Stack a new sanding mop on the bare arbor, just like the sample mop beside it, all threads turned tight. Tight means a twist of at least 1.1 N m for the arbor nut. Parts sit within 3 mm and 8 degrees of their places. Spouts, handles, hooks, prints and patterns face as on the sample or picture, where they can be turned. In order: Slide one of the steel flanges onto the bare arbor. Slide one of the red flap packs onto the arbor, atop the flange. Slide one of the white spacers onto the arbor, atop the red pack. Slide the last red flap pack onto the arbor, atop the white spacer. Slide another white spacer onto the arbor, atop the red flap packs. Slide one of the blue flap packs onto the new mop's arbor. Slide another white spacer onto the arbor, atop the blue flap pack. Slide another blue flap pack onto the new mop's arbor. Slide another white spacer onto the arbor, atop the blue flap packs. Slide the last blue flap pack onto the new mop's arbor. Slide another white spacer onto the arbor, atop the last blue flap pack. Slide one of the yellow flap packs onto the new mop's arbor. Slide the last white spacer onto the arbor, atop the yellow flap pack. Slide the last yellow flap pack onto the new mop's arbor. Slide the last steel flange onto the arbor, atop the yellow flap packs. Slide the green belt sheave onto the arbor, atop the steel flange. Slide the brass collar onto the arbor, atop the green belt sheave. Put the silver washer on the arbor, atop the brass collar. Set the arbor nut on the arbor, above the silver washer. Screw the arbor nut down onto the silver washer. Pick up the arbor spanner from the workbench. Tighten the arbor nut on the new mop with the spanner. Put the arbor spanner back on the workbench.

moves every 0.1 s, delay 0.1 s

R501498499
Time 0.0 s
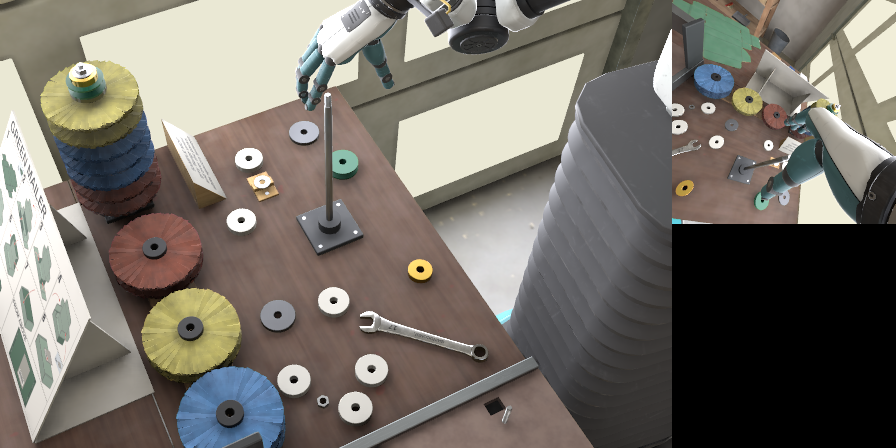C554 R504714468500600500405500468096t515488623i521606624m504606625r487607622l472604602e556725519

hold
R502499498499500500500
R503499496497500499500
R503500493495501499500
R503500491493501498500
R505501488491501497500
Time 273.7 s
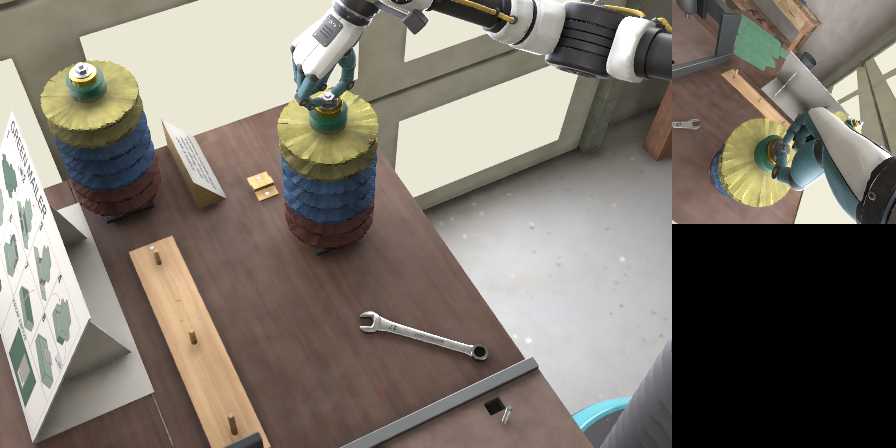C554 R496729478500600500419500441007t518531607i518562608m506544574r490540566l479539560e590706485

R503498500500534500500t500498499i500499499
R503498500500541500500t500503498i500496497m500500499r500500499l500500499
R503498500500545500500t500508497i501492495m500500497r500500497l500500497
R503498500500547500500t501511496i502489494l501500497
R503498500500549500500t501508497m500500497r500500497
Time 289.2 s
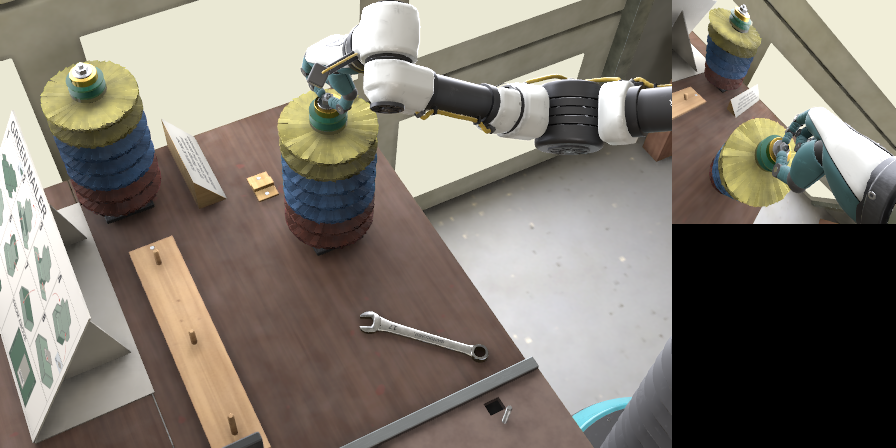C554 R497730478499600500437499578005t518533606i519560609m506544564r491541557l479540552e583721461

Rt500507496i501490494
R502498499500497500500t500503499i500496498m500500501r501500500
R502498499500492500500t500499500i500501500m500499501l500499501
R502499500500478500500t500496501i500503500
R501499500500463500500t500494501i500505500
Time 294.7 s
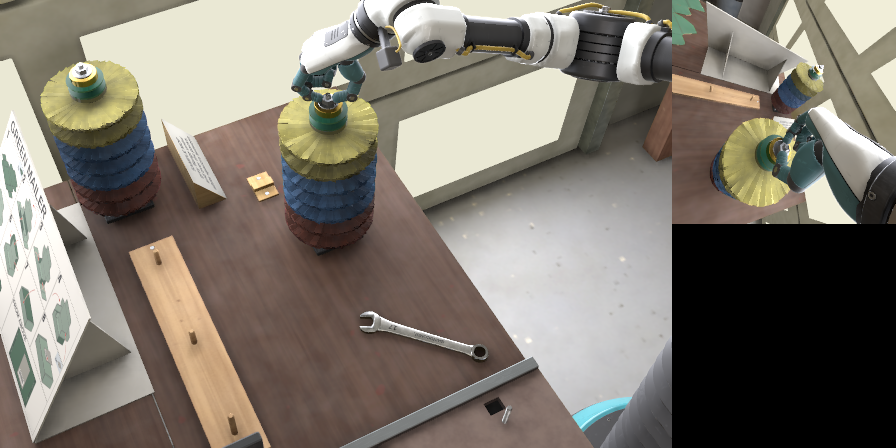C554 R496730478500600500403500523005t518533606i518560609m507544569r490540561l479540555e593714483

R503499500500551500500m500500497l500500498
R503498499500543500500
R503498498501524500500m500500497r500501498l500501498
hold
hold
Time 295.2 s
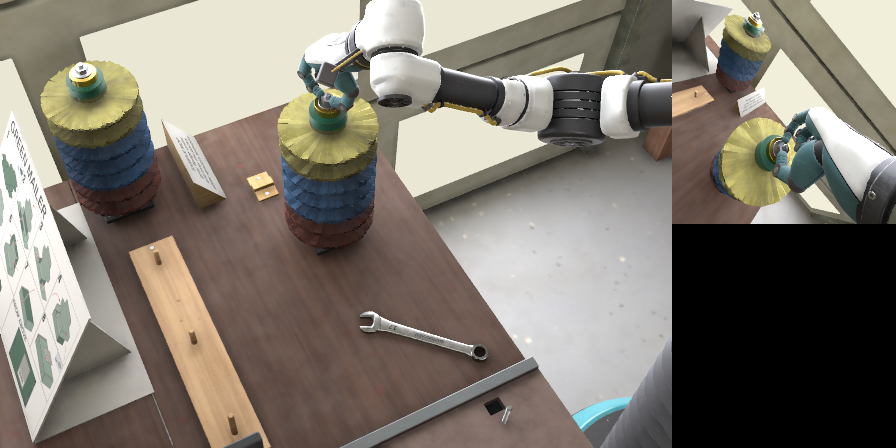C554 R497730478500600500430500571005t518533606i520560609m507544564r490541558l478541552e585721464

R502499499500497500500t500507496i500490494m500501499r500501499
R502499499500491500500t500503499i500496498r499500500
R501499500500475500500t500499500i500501500m500500501r500500501
R501499500500458500500t500496500i501503500l500500501
R501498500500450500500t499494500i500505500
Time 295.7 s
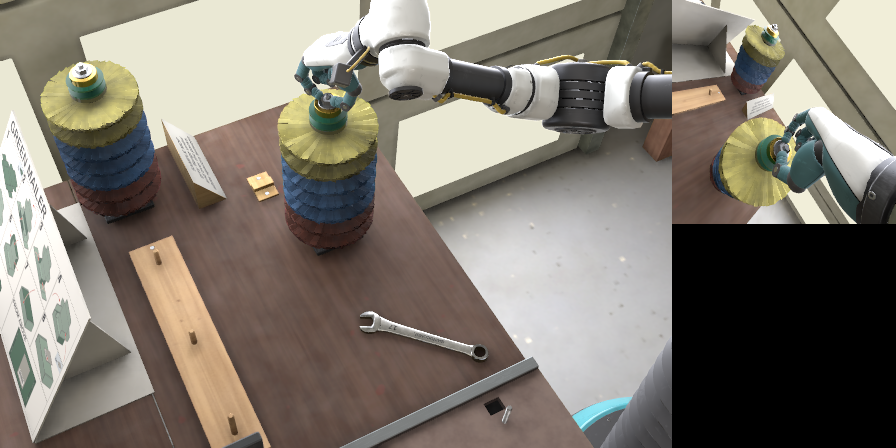C554 R497730478500600500410500545007t518531606i520562609m507544564r490541558l478541552e590718476

R501498499500448500500t499493501i499507499m500499504r500500502l500499502
R500498498499451501500t499498500m500500506
R500497498499454501500t500501500i498503499m500500509r500499506l501499506
R500497498499463501500t500505500i498496500r500499507l501499506
R500497498500473501500t500505500
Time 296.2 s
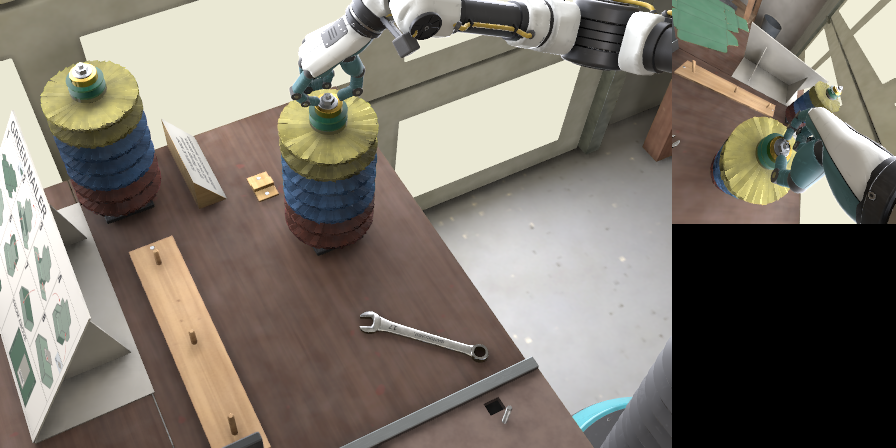C554 R497730478500600500405500469014t517527606i519568608m507544572r490540562l478540556e596707489

Rt500505500i500495500
R501498499500500500500t500502500i500495500
R502498500500511500500t500497500i501495500
R502498500500517500500t500496500i501495500
R502498500500527500500t500500499i500498499
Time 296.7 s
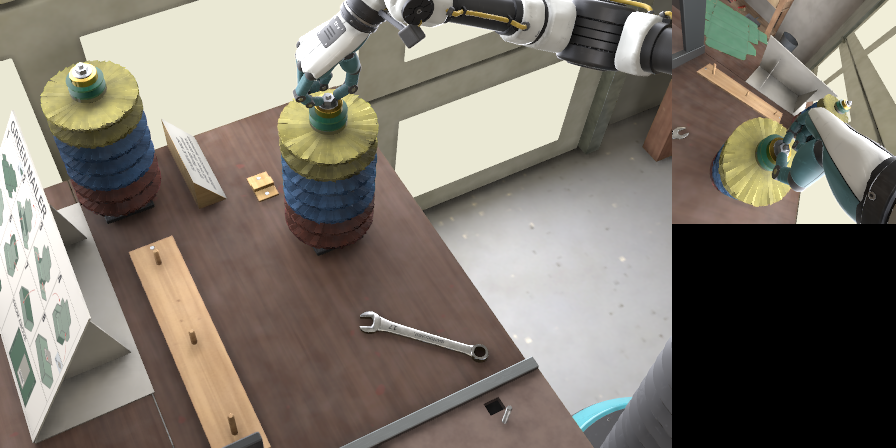C554 R496730478500600500406500466008t517529607i518561609m507544574r490540566l479539559e595706489

R502498500500537500500t501506497i501494496m500500498r500501498l500500498
R503499500500544500500t501511496i502491494m500500497r500500497
R503498500500548501500t501510496i502490494l501500497
R503498499500550501500t501510497i502488494m500500497r500500497
R503498499500550500500m500500497r500500497l501501498
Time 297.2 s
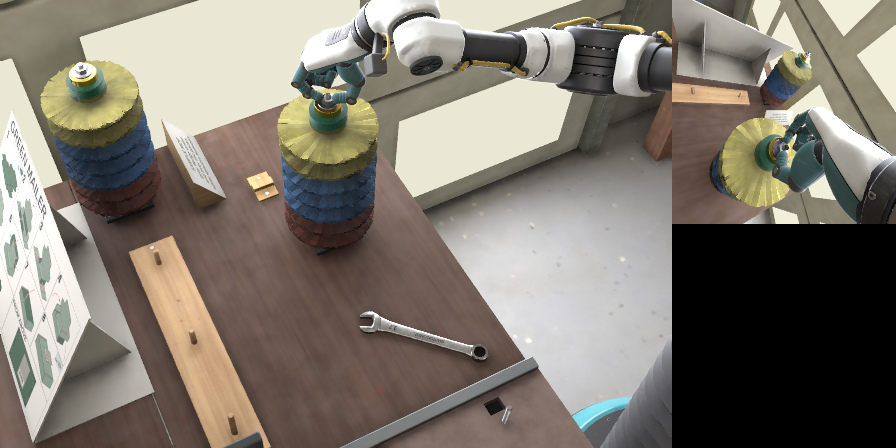C554 R496730478499600500409499541006t517532606i518561608m507544571r490540563l479539557e591718478

R503499498500550499500t502510496m500500497r500500497l500500498
R502500498500550499500m500500497r500500497l500500498
R501500496501541499500t503511494m500500497r500500497l500500498
R500500496501522499500
Ri502490495m500500497r500501498l500501498
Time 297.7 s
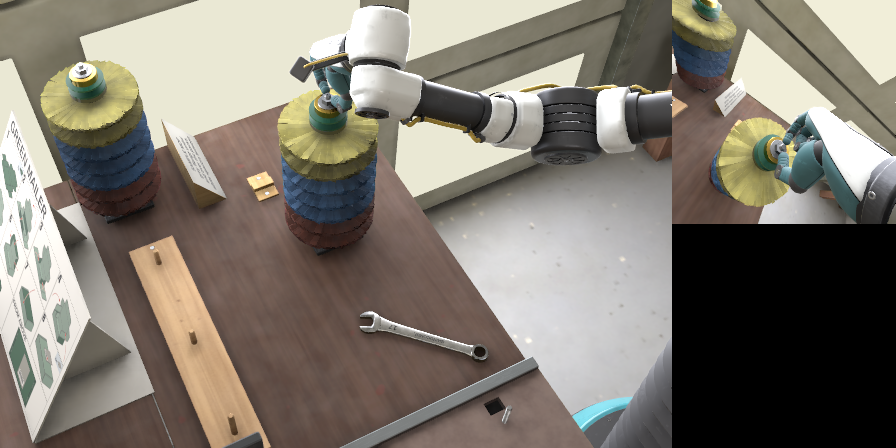C554 R498729478499600500458500591005t515532607i518559608m507544567r490540559l479540554e580720455

R500500498500501500500
hold
Rt505510494m500501498r499501498l500501499
R499500497500499499500t504508496i501492496r499501499
R499500497500496499500t501503498i500497498m500500499r500501500
R499501497500491499500t500499500i500501500m500499501r501499501l500499501
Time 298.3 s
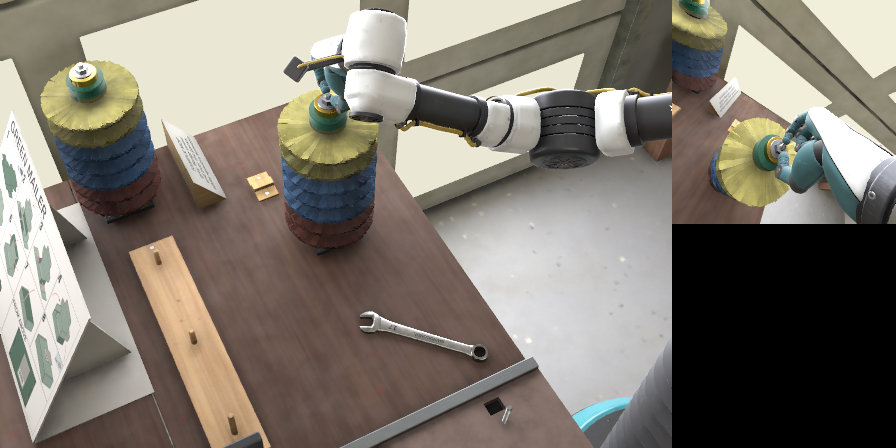C554 R498729478500600501460499592005t515533607i519560608m507545563r490541557l478541552e579719453

R499501498500475500500t499496501i500503500
R499501500499458500500t499494502i500504500
R500499501500447499500t501493500i500506499m500500505r499500503l501499502
R501497500500444500500t502495499i499505499m500500506r499500504l501498503
R501497498499444500500t503498499i499503500m500500506r500499504l500499505
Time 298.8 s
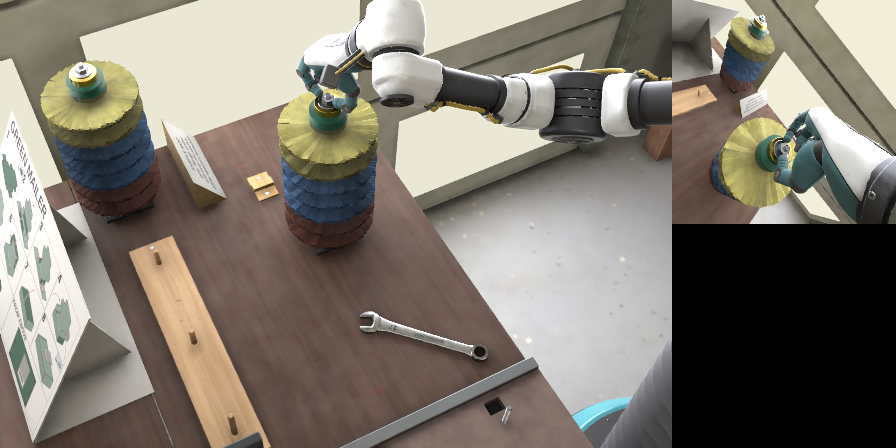C554 R496730478500600501420500560012t514527607i518564608m507544565r491540558l478540553e587721469

R501497497499445500500t502501500i499500500m500500506r500498503l500500504
R500496497499450501500t501502500r500500502
R499497498499454501500t500502500r500500502l501500502
R499497499499457500500
R499497499499459500500t500501500r500500502
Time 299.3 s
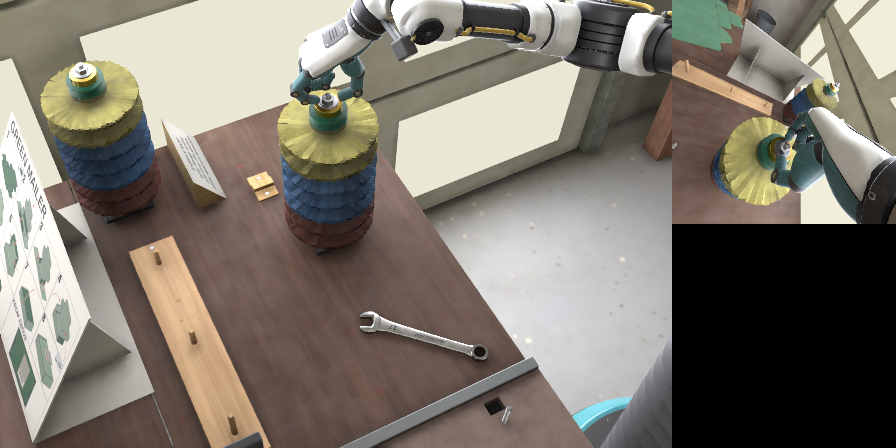C554 R496730478500600501406501466014t517527606i517567608m507544573r490539564l479539558e593707487

R500498499499460501500l500500501
R501498498500465501500t501504500i501495500m499500501r500501502
R502498497500474501500
R502498497501486500500t500504500
R503498499501499500500i500495500
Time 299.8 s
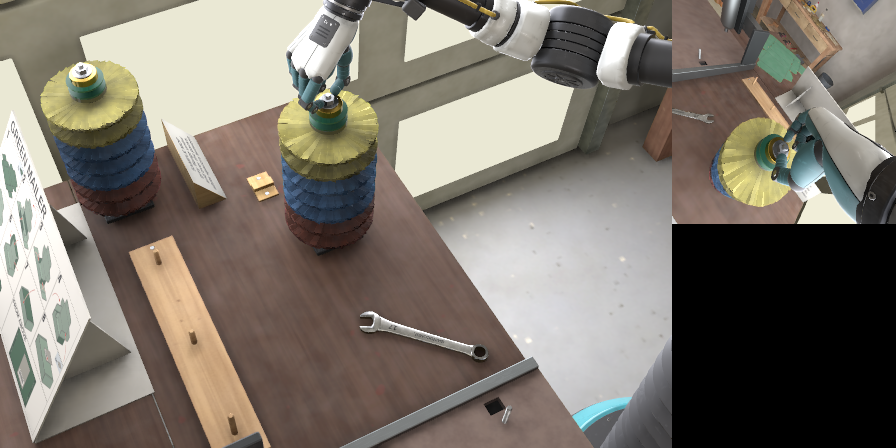C554 R496730477500600500440499420008t518530607i518563608m506544574r491540566l479539560e581701475

R503498500500509500500t500497500i500495500
R503498501500517500500i500495500
R503498501500525500500t500501499i500499499
R503498501500534500500t500507498i501495497m500500498r499500498l500500498
R503498501500540500500t501511496i502491495m501500497r500500497l501500497
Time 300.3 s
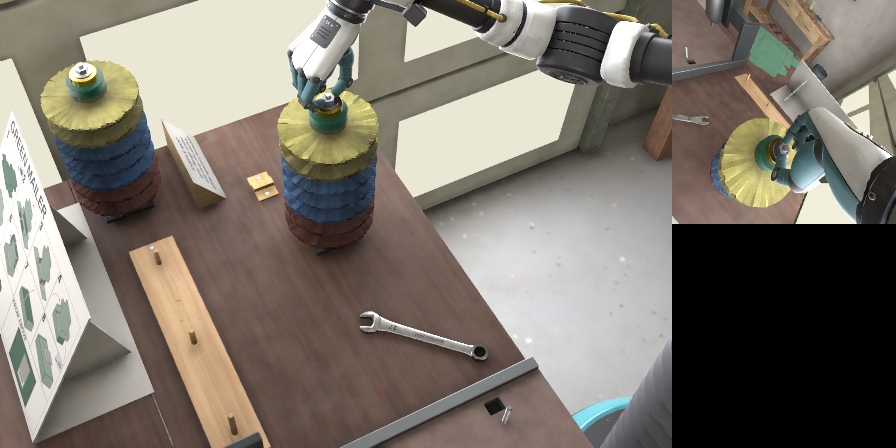C554 R496730477500600500425500434008t517528607i518560609m506544574r491540566l479539560e587705481

R503498500500542501500t501510495i502489494
R503498500500543501500m500500497r500500497l501501497
R503498499500546500500m500500497r500500497
R503498498500549500500t503509496m500500497l500500498
R503498497500551501500m500500497r500500497l500500498
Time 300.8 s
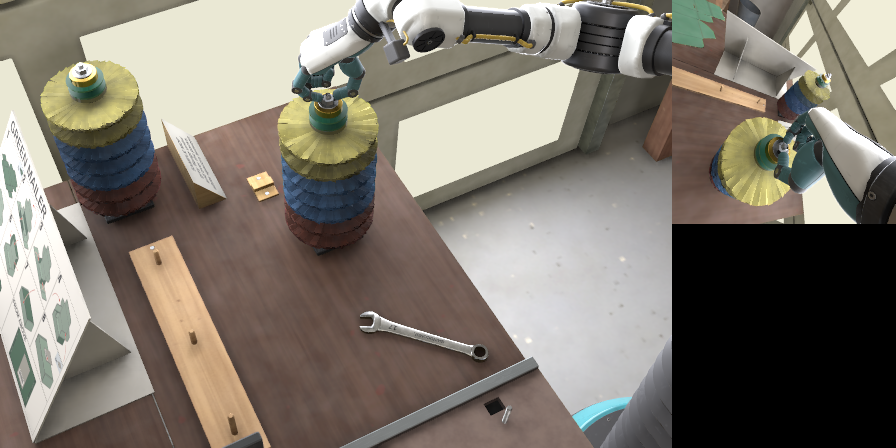C554 R496730478500600500401500511005t516533605i518560608m506544569r490540562l479540555e594713484

R503498498501549500500
R503499497501534500500t504508496m500500497r500500497l500501498
R501500496500516500500
R501500497m500500497r499501498l500501498
hold
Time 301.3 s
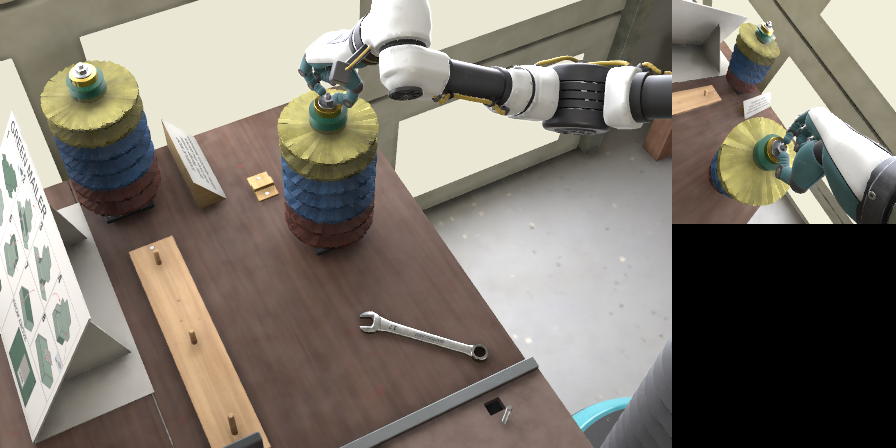C554 R497729478499600500422500563004t514533606i518561608m506544566r491540558l479540553e587721469

hold
R500500496501498499500t503505498i501493497
R500500496501497499500t500501500i500499500m500500501
Rt500498500i500502500l500500501
Rt500496501i500504500
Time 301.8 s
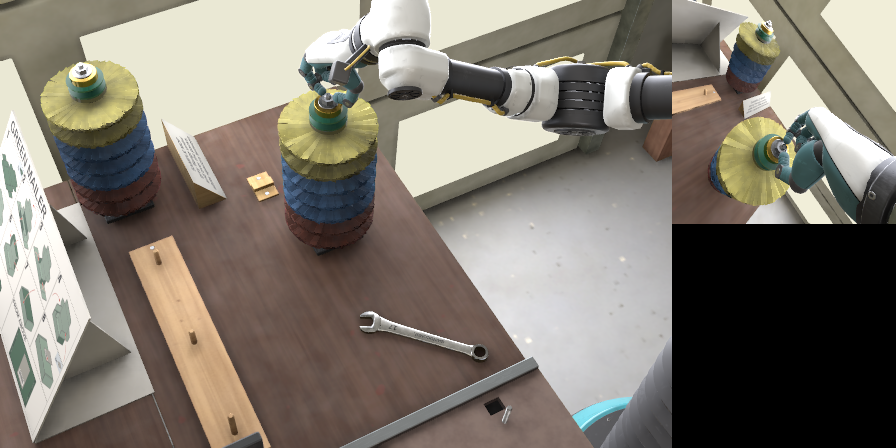C554 R497729478500600500421500562005t514533606i518561608m506544564r490541557l478541552e587721469

R500499497500499500500t500492501i499508499m500500502r500500502
Rt501493501i499507499m500500505l500500502
Rt502496499m500500506r500499506l501497503
R502496500i500501500m500500506l501498504
R502486499i500499500m500500505r500500503l500499502
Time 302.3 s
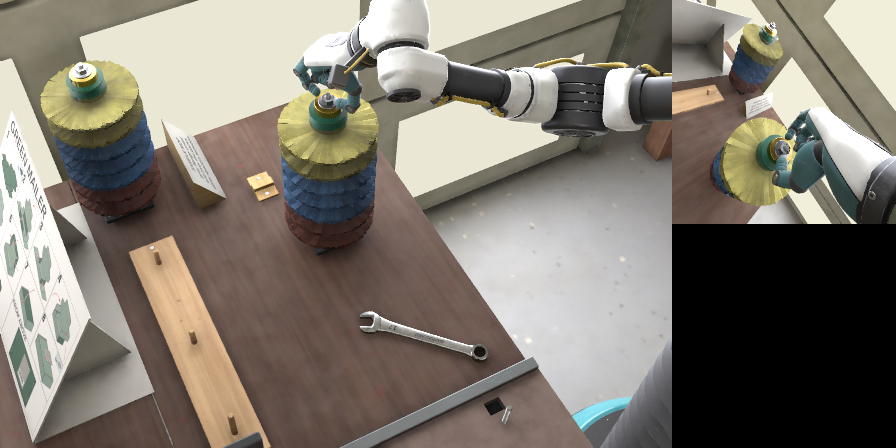C554 R497730477500600500421500561017t515525607i517570608m506543569r490540560l478540554e587721469

R501475496500502501500r500500502l500500502
R499471484501505501500r500500502l500500502
R497476470502508502500
R497489455502510502500r500500502l501500502
R500504448501511501500t501500500
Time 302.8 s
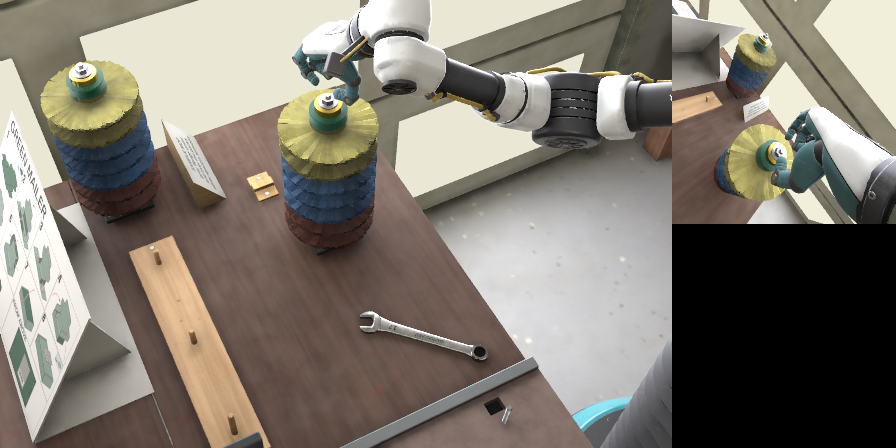C554 R496719470498600502426497567016t516525606i517569608m506543574r490540565l478539558e579720453

R504519449501511500500
R509529453501512500500
R513535459500512500500
R515539463500512500500
R518542468500513500500
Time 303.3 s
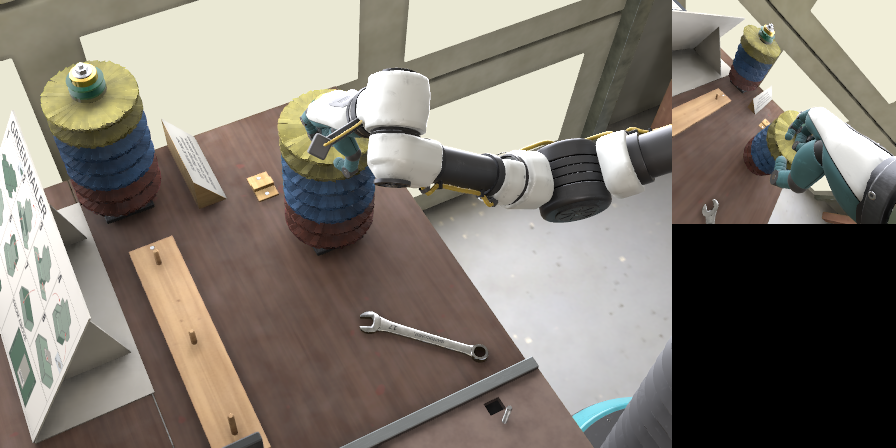C554 R499733445498600503442496581016t517525606i517569608m506543574r490540566l479539559e583729432

R520544472500513500500
R522546476500514500500
R523547479501514501500
R525547482501514501500
R526547483500515501500
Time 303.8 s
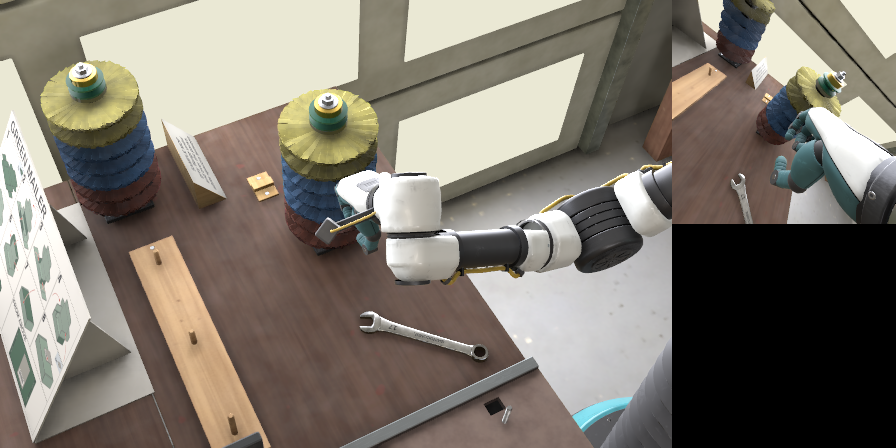C554 R508754433498600504461495592016t517525606i517569608m506543574r490540566l479539559e591739423

R526547485500515501500
R527548486501516501500
R528548488501517501500
R528547489501517501500
R526545490501518500500
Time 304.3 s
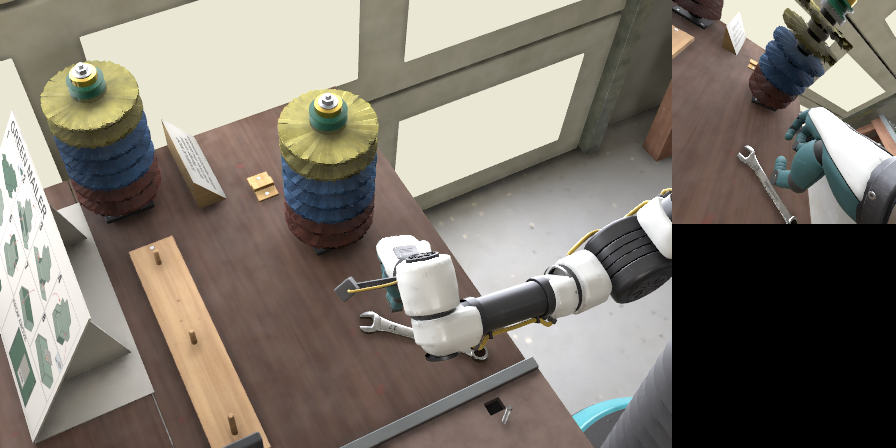C554 R523783425498600506491493599016t517525606i517569608m506543574r490540566l479539559e604747416

R524542491500519500500
R520537493500520500500
R516531495500519499500
R510522497500515499500
R506516499499511499500
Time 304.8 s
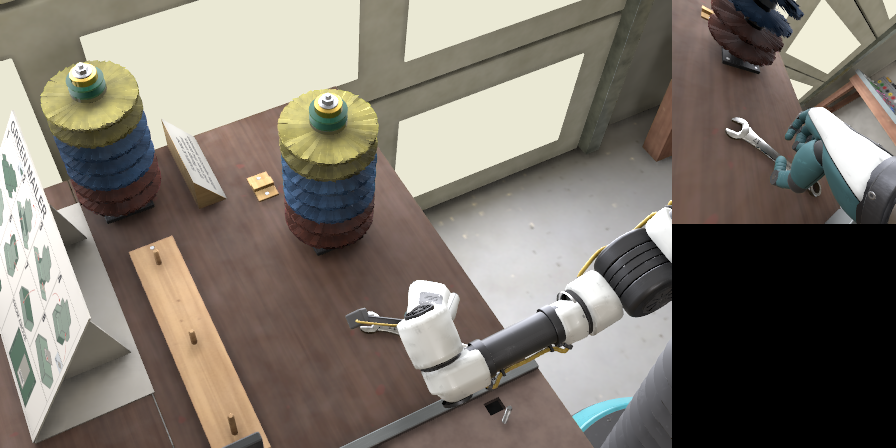C554 R533803422501600508524492597016t517525606i517569608m506543574r490540566l479539559e603746412

R503507500
R502501500
R501499499500500500500
R501498499
hold
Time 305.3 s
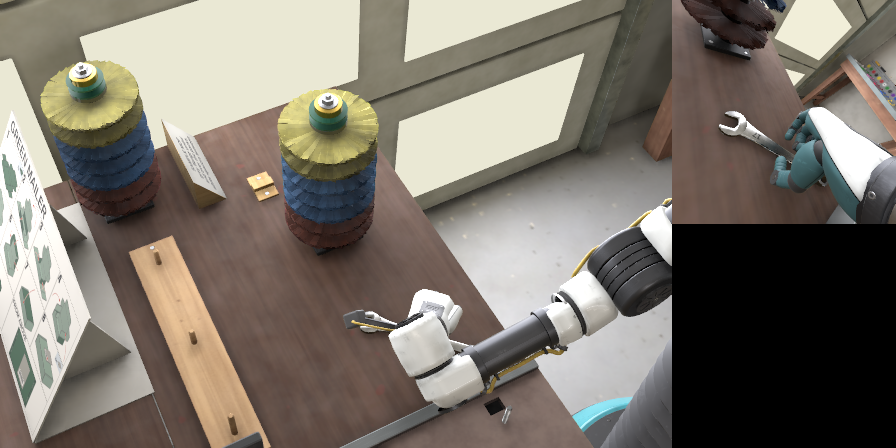C554 R534807422502600507531493595016t517525606i517569608m506543574r490540566l479539559e602744411

R500500500
R500505500
R500508500
R501508499
R501506499
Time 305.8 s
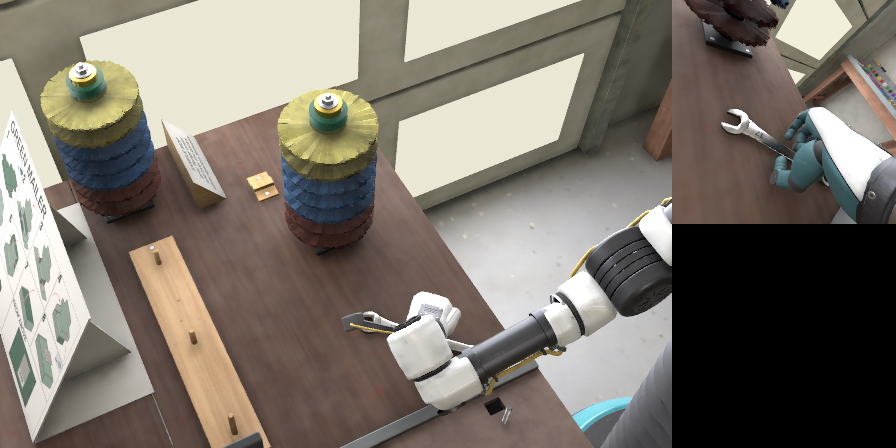C554 R533809422502600507531493595016t517525606i517569608m506543574r490540566l479539559e600743411

hold
hold
Rt500504501i500495500
hold
hold
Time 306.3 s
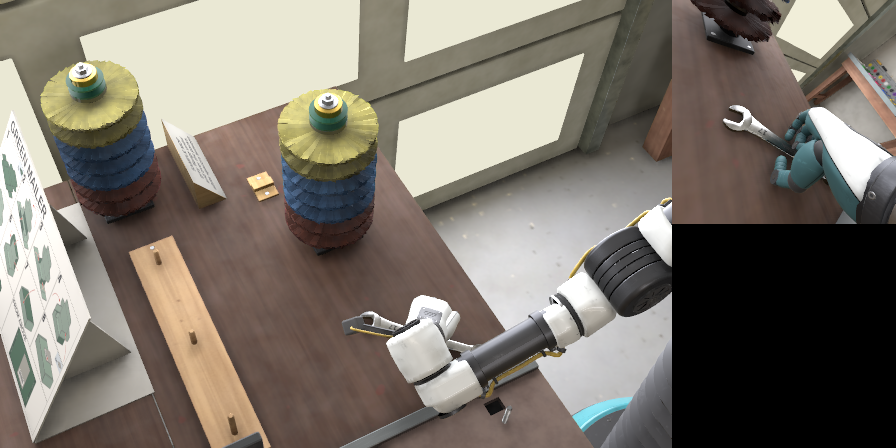C554 R533811422502600507531493595012t517527606i517565608m506543574r490540566l479539559e600743411

Rt501503500i501495500
Ri501495500
Rt500502500i500499500
Rt500503500i500502500
Rt500501500i499500500
Rt500501499i500496499r500501499
Rt500503498i501492497m500500497r500500497l500501498
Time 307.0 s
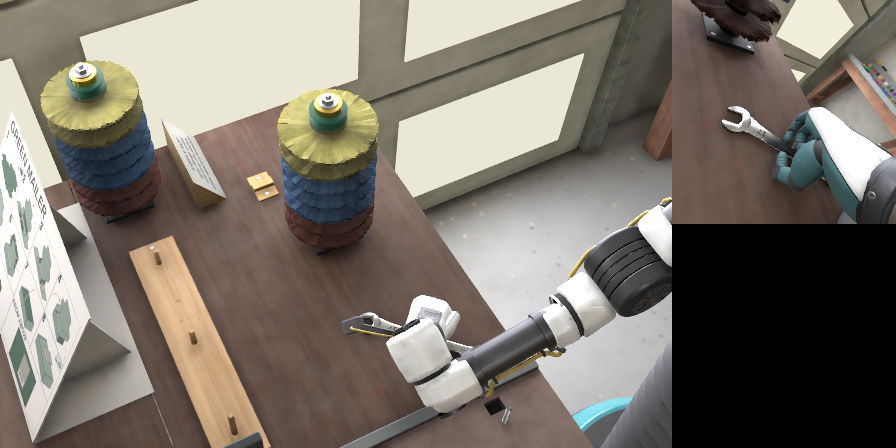C554 R533811422502600507531493595006t518531606i518562608m506543574r490540566l479539559e600743411

R501497500t501506497i502491496l501500497
R501493500i501493497m500500497r500500497l501500497
R501487500t501507498i502492497m500500497r500500497l501501498
R501483500i501493497m500500497r500500497l500500498
R501483499500500500500t500505498i501494497m500500497r500500497l500500498
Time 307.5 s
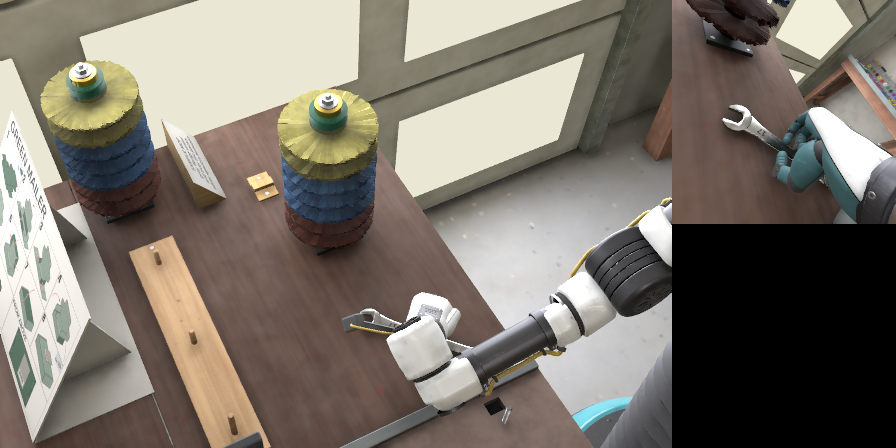C554 R533807422502600507531493595005t518532607i519560608m507544569r490540561l479540555e601744411

R501488499t500503498i500496498m500500497r500501498l500500498
hold
R501497500
Rm500500501l500501501
hold
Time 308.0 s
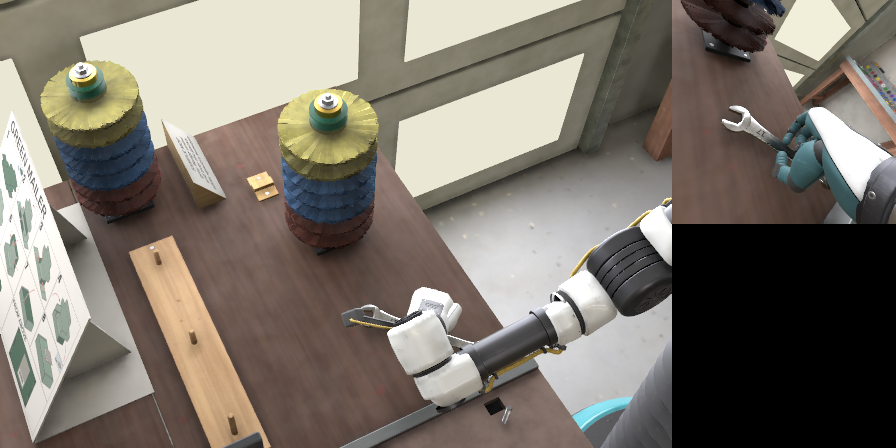C554 R533805422502600507531493595005t518532607i518560608m507544566r490541559l479540554e602744411

R501493499500499500500
R500486499500497500500
R497484501500492500500
R494488505500486500500
R493491516500484500500
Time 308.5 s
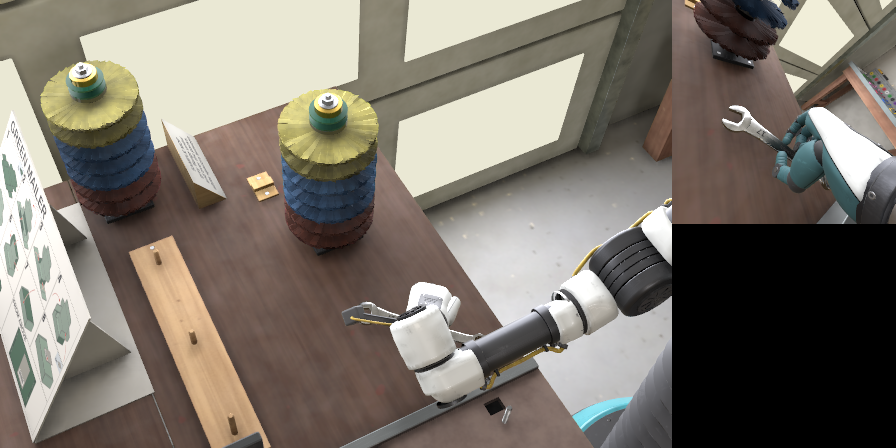C554 R532800423502600507520493598005t518532607i518560608m507544567r490541560l478541555e604746413

R493490534500487500500
R495489544500491500500
R496490542
R499493528
R500495512501500501500
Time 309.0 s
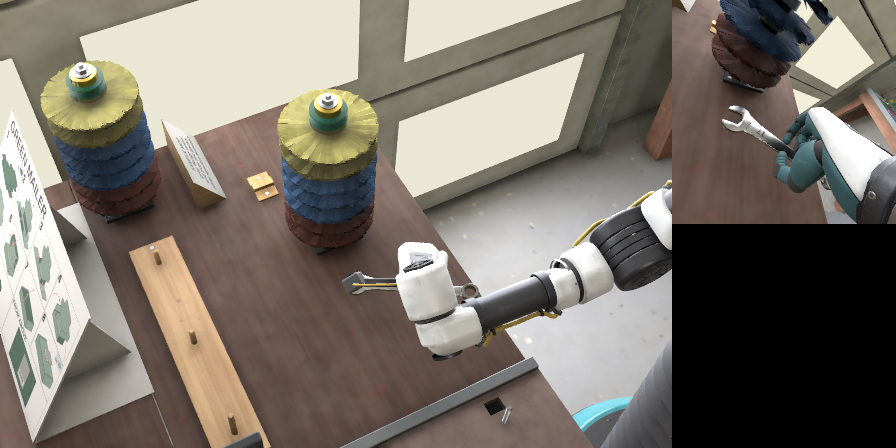C554 R529797441501600507506493600005t518532607i518560608m507544567r490541560l478541555e606750426

hold
hold
hold
hold
hold
R501498500
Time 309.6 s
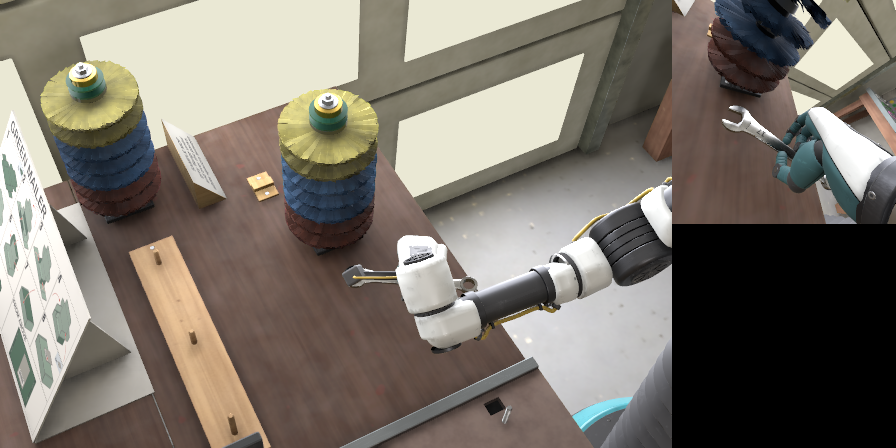C554 R529797441501600508506492600005t518532607i518560608m507544567r490541560l478541555e606750427

R501498501
hold
hold
hold
B499498503
B498492513
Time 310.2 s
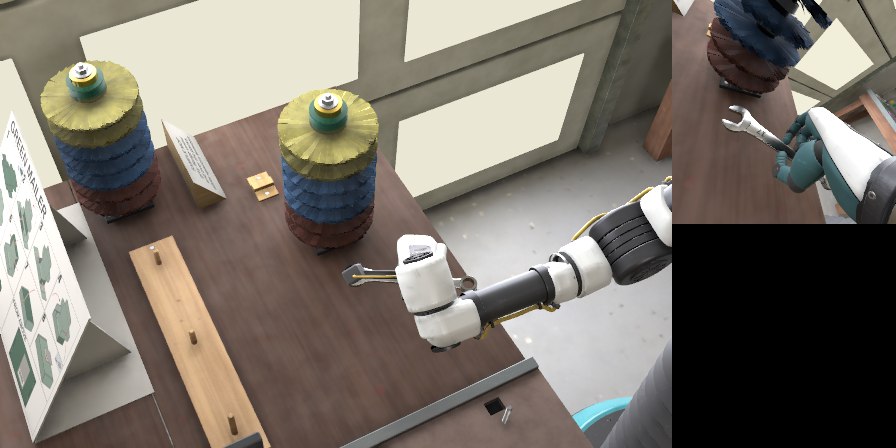C554 R528797441500600508506492600005t518532607i518560608m507544567r490541560l478541555e606750427

B496484528
B494476542
B493468554
B492462564
B491459570
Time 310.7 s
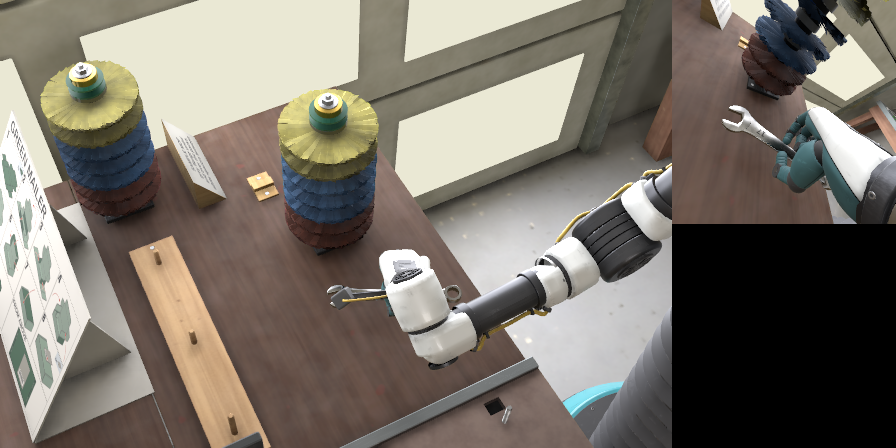C554 R519797431499600508489492599005t518532607i518560608m507544567r490541560l478541555e597750430

R501498499 B491458573
B492457573
B492459569
B492464563
B493469554
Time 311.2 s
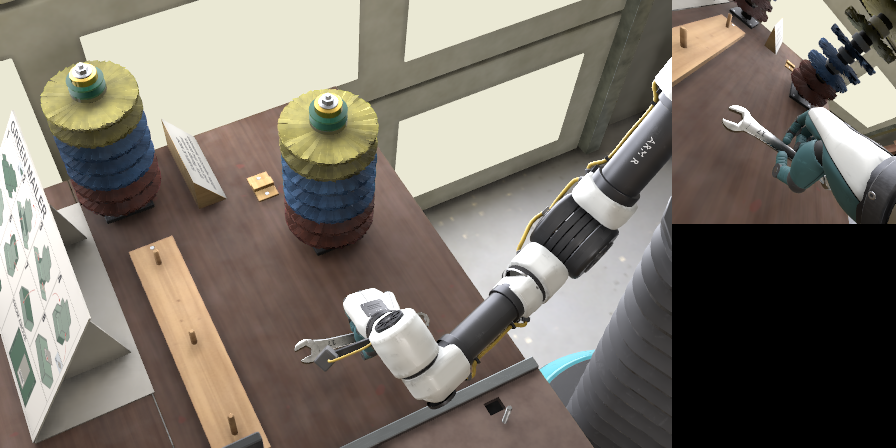C554 R507797411497600507464493593005t518532607i518560608m507544567r490541560l478541555e584750430

B494475543
B496483529
B498492514
hold
hold
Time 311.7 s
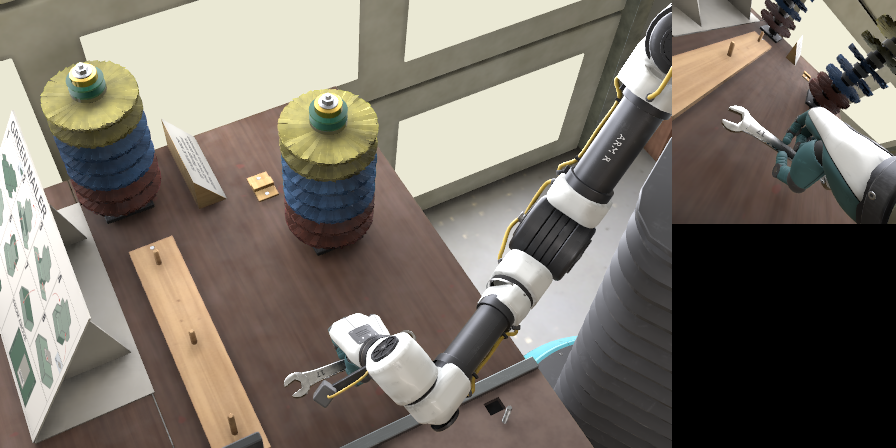C554 R504797403497600507455492589005t518532607i518560608m507544567r490541560l478541555e579750430

hold
hold
hold
hold
hold
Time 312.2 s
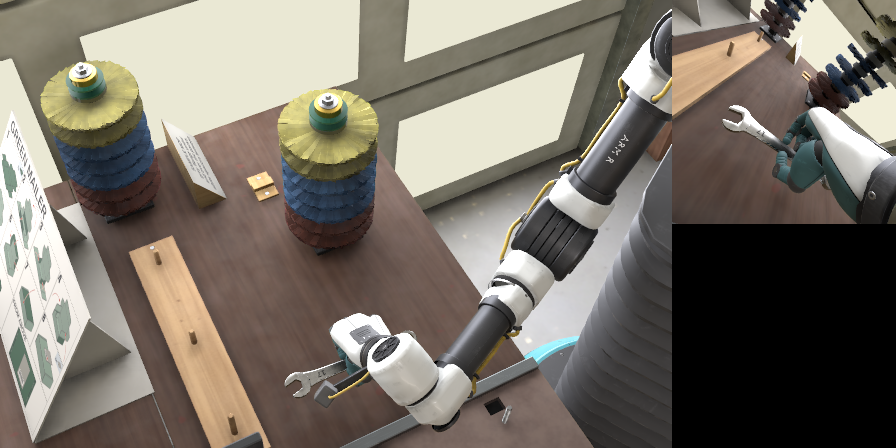C554 R504797403497600507456492589005t518532607i518560608m507544567r490541560l478541555e579750430

hold
R494497503500498501500
R485497507500495501500
R475497512499492502500
R468497515498490502500
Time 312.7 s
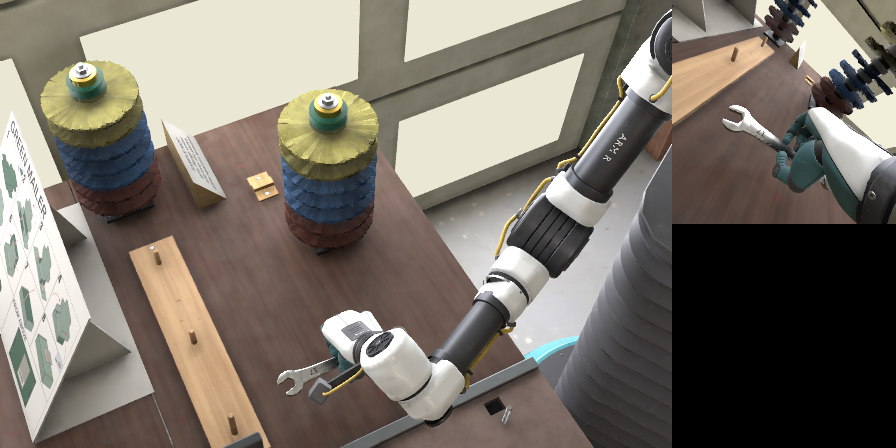C554 R498797406495600506450492586005t518532607i518560608m507544567r490541560l478541555e576750432

R463497518498489502500
R461497518498488503500
R461498519498486503500
R464501518498486503500
R472507514498488503500
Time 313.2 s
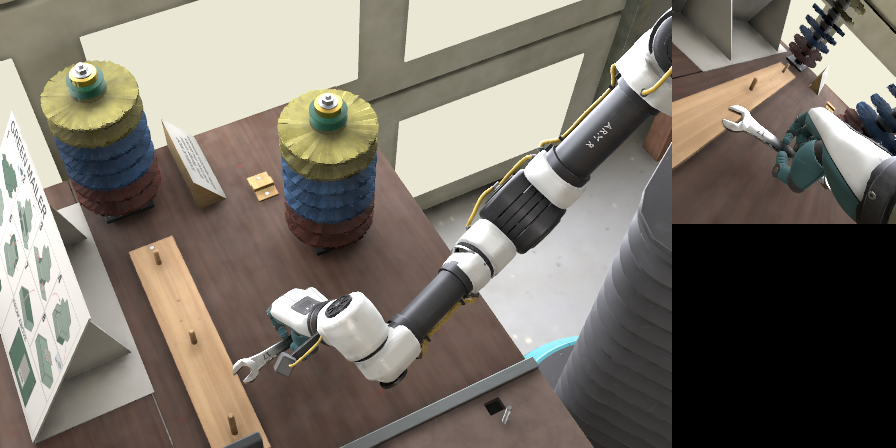C554 R477797415490600501432493573005t518532607i518560608m507544567r490541560l478541555e567747442

R483514509499490503500t499503498m500500501r500500501
R493518504499494502500
R500518501
R502514499
R502511500i501496498
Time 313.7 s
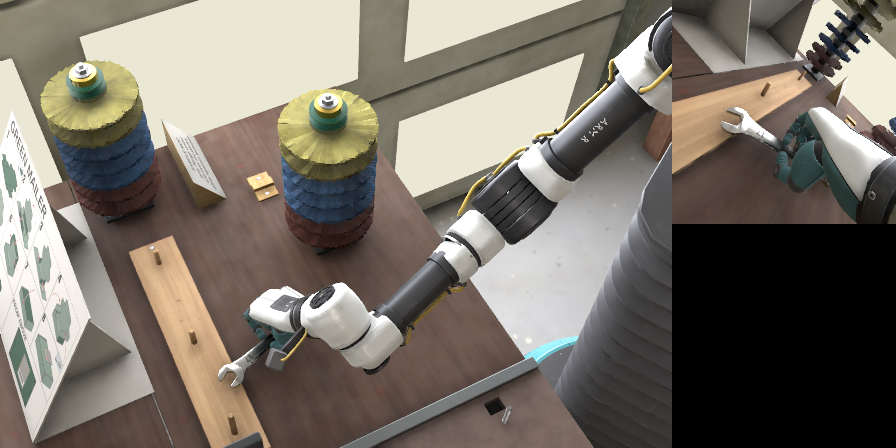C554 R472807417488599499426492567005t518532607i518560608m507543568r490541560l478541555e566746442

R502506501t500501499i500499499
Rt500499500i500501500
Rt500496502i499503500
Rt500494501i500504500
R501498500
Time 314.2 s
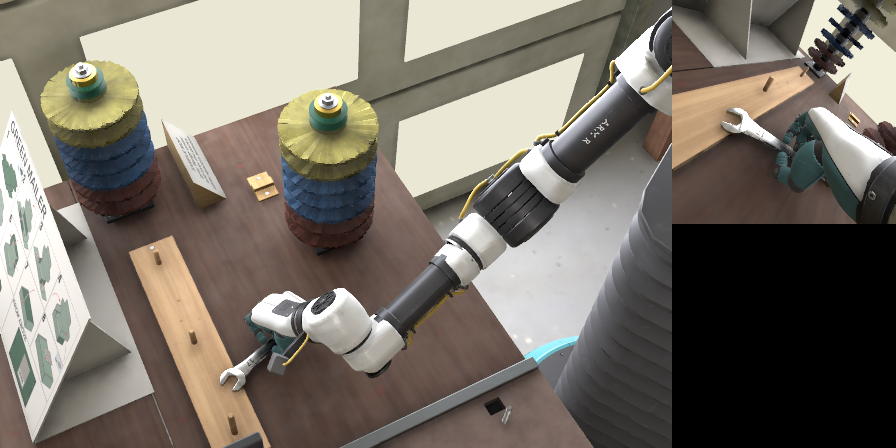C554 R473809417488599498426492567009t517529608i518563609m507544568r490541560l478541555e566746442

Rt500499499i500503500m500500502r500500502l500500501
Ri500502499m500500504l500499503
Rm500500504r500499504l501498503
Rm500500504l501499503
Rr500500502l500500502
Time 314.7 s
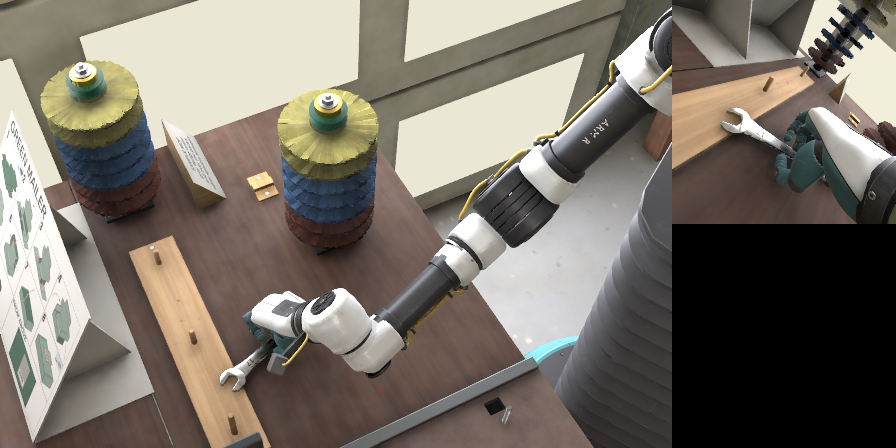C554 R472809417488599499426492567012t517528607i518566608m507543573r490540564l479539558e566746441

Ri500499500r500500502
Rl500500501
hold
R502500500501500499500
R504503501503500498500
R505503501503500498500t500505500i500495500
hold
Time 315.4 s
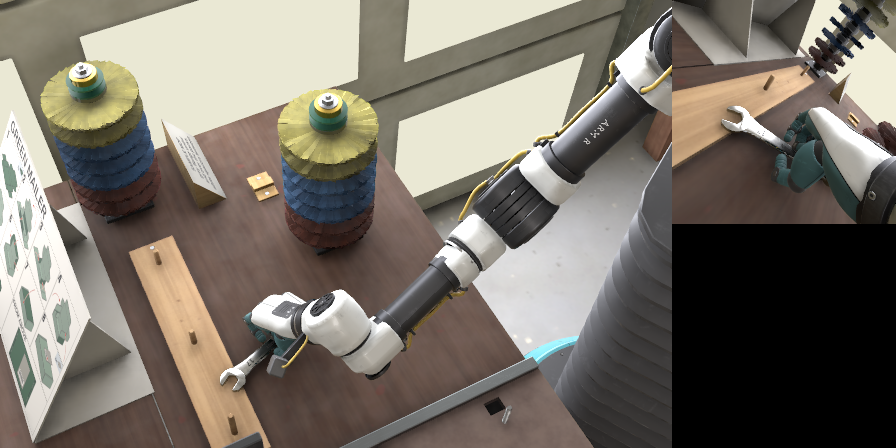C554 R473810417490599501426492567011t517528607i518565608m507543574r490540566l479539559e566746440

Ri500495500
Rt500501500i500499500
Rt500505497i501494497m500500499r500500499l500500499
Rt502512493i503487493m500500497r500500497l500500497
Rt502517490i504483489l501500497
Ri503484490m500500497r500500497
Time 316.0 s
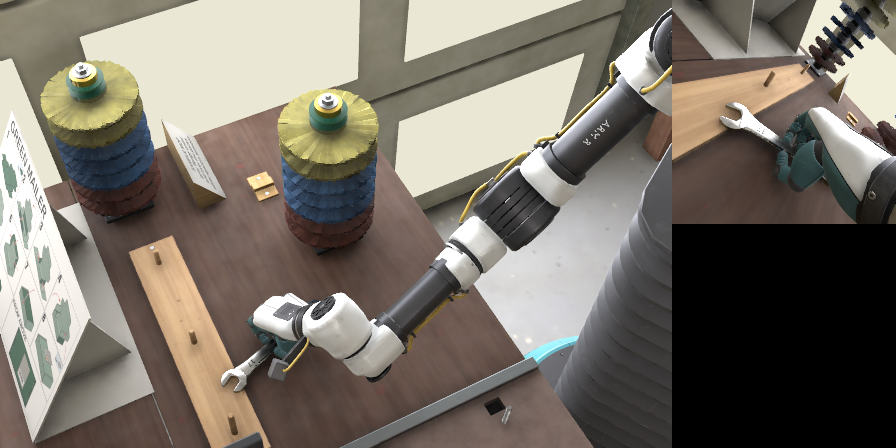C554 R474810417491600502426492566004t518533605i519560607m507543572r490540564l479539557e566746440

R501495500t502518491i503482490m500500497r500500497l501501498
R501490500m500500497l501500498
R501489500m500500497r500500497l500500498
R501492500m500500497r500500497l500500498
R501495500
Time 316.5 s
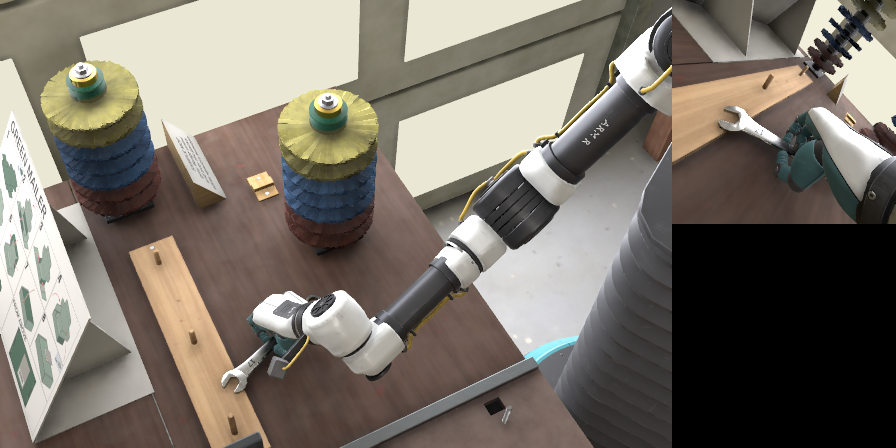C554 R474808417491600502426492566003t518533606i518560608m507543568r491540560l479540554e566746441

Rt502518490m500500497r499501498l500501498
hold
R501495501
R501484501m500501498r500501499l500501499
R499472500500497500500
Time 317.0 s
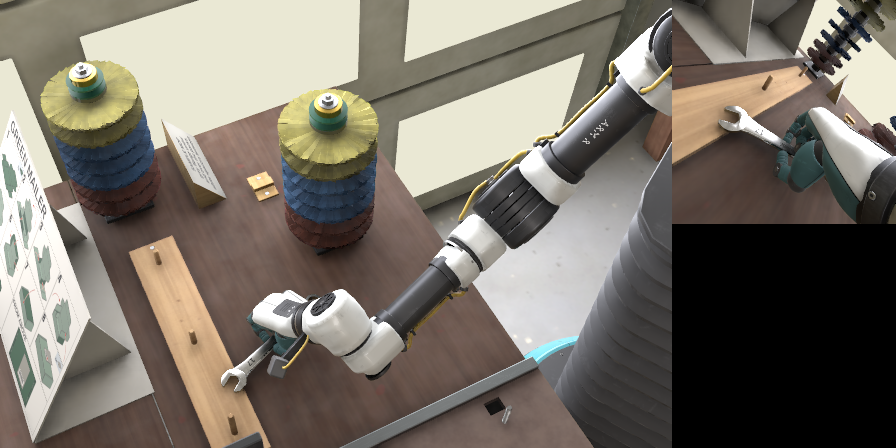C554 R474806417491600502426492567003t518533606i518560608m507544564r490541558l478541552e566746442

R495465496500491500500
R491465493500485500500r500501499l500501499
R485464490500481500500
R479462487500480500500
R477461485500480500500m500501500r500501499
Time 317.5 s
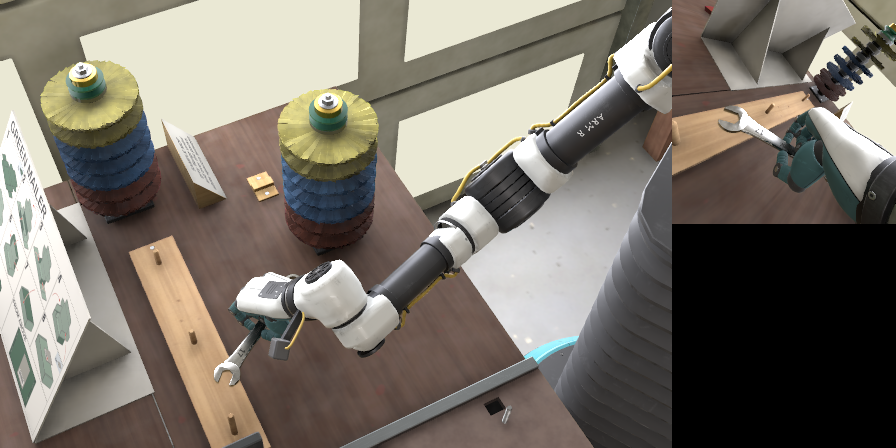C554 R467789413491600499411492545004t518533606i518560608m507544563r490542556l478542551e562744447

R477461484499480500500
R480463484499480500500
R481464484500480500500
R483465484500480501500
R485465485500480501500
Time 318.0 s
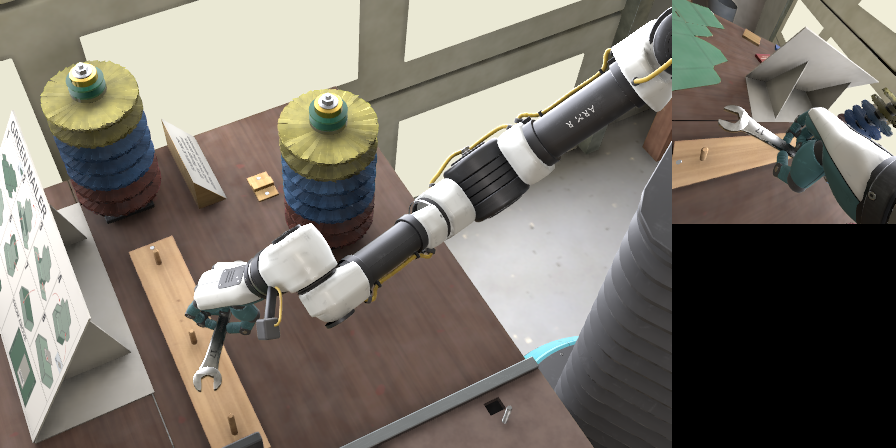C554 R456771405492600496401492511004t518533606i518560608m507545563r490543556l478542551e553736446

R488465485500480500500
R490465486500480500500
R492465487499480500500
R494465488499480500500
R496464488500480500500
